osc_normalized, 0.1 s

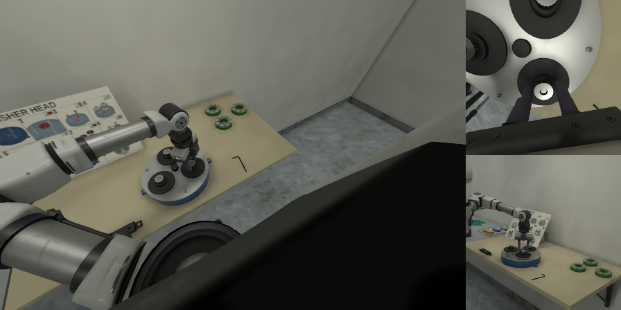R 625 -55 97, 0 -1 -100, 75 -66 0, 40. Base. Camera 236 -35 602, 54 -29 -79, -47 -88 0

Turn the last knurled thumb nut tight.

[0.000, 0.000, 0.000, 0.000, 0.000, 0.000, 1.00, 0.000, 0.000, 0.000]
